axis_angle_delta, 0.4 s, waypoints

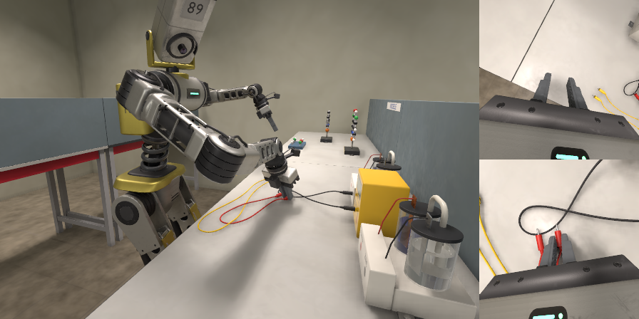R 433 24 18, 28 41 -87, 82 -57 0, 11. L 359 452 201, 50 5 -86, 10 -100 0, 32. Base. Camera 426 -839 350, -18 95 -23, 98 19 0

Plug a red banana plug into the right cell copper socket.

right position: 1.7 -5.4 4.2; rotation: 0.02 0.00 -1.00 14.4; gripper: 0.0
left position: 0.1 0.0 0.0
base: 0.0 0.0 0.0
